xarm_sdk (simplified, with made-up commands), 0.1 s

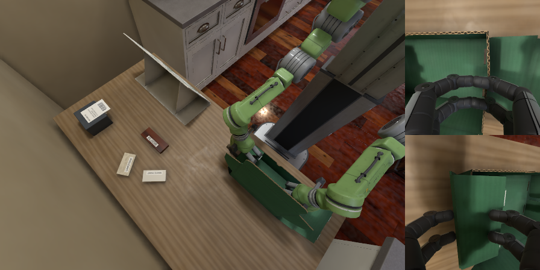R 460 -131 871, 1 42 -91, 1 91 42, 48, tips 19 -33 132, 18 31 131, -18 31 131, -18 -34 132. L 466 94 862, 1 -19 -98, 4 98 -19, 0, tips 18 5 129, 18 -4 129, -18 -5 130, -18 4 130. Base. Camera 767 -116 1625, -31 -27 -91, -69 73 2
right.set_servo_cartesian([459.7, -131.4, 871.1, 155.4, 0.2, 179.2])
right.set_gripper_position(324)
right.move_thumb(18.8, -33.4, 132.2)
right.move_index(18.4, 30.7, 130.5)
right.move_middle(-18.4, 30.9, 130.7)
right.move_ring(-18.4, -33.7, 131.9)
left.set_servo_cartesian([466.0, 94.0, 862.0, -169.2, 0.8, 177.6])
left.set_gripper_position(0)
left.move_thumb(18.1, 5.3, 128.8)
left.move_index(18.4, -4.3, 128.9)
left.move_middle(-18.4, -5.5, 130.1)
left.move_ring(-18.4, 4.2, 129.7)
base.move(0.0, 0.0, 0.0)

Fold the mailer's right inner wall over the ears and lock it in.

right.set_servo_cartesian([461.0, -122.0, 867.7, 158.6, 0.1, 179.2])
right.set_gripper_position(253)
right.move_thumb(18.8, -29.4, 134.0)
right.move_index(18.4, 23.0, 128.4)
right.move_middle(-18.4, 23.0, 128.7)
right.move_ring(-18.4, -23.9, 128.7)
left.set_servo_cartesian([465.7, 93.7, 856.9, -168.8, 0.4, 177.5])
left.move_thumb(18.2, -10.3, 117.3)
left.move_index(18.4, 19.7, 110.1)
left.move_middle(-18.4, 21.3, 108.7)
left.move_ring(-18.4, -21.7, 108.5)
